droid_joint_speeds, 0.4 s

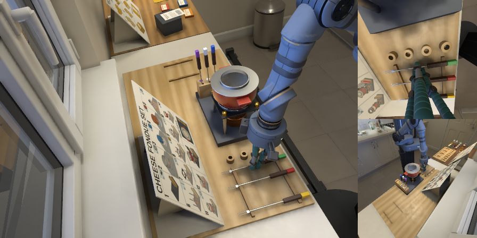R joints 62 -96 47 119 -15 7 82, 438 59 830, 13 6 -99, -59 -80 -12, 9. Torso joints 791. Base. Camera 487 617 1662, 20 -65 -73, -98 -16 -13

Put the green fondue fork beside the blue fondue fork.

[-0.03, 0.03, -0.07, 0.05, 0.03, 0.02, -0.04, 1.00, 0.000, 0.000, 0.000, 0.000]
